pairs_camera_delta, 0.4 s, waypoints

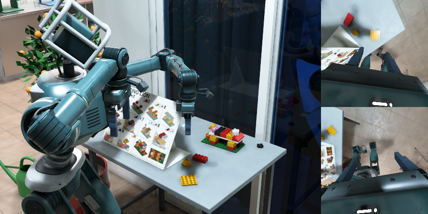R -122 50 1248, 3 91 41, -22 41 -89, 110. L 109 82 1618, 4 91 41, -8 41 -91, 61. Base. Camera 988, -3 -91 -41

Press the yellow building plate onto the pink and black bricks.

L: position x=+6 y=+149 z=+66 rotation rx=-0.4 ry=-9.8 rz=-4.4 | base forward=+0 left=+0 turn_left=+0.0
